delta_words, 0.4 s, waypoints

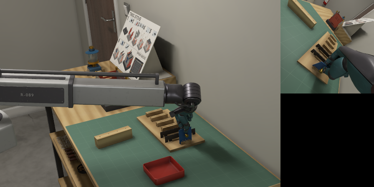R 99 889 1672, 15 99 6, -38 0 92, 0, tips 15 42 121, 23 54 121, 6 54 122, -8 29 71, -16 30 62. Base. Camera 964, -4 39 92, 100 9 0

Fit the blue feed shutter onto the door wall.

R up 43 tipaway 0t502517492i498492497m499491496r500499495l501500497 B500500500
